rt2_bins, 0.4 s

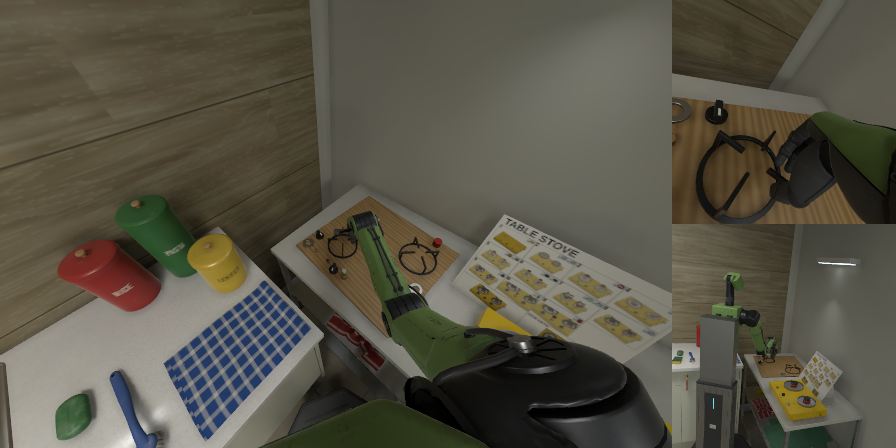R 631 -257 919, 0 0 -100, 96 -26 0, 21, tips 15 29 125, 23 65 126, 6 64 125, -10 40 66. Base. Head -18 48. Camera 125 -25 1614, 64 -21 -74, -31 -95 0

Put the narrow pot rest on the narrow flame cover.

0 128 128 123 128 128 128 200 128 128 128 128 128 128 128 128 128 128 128 128 128 128 128 128 128
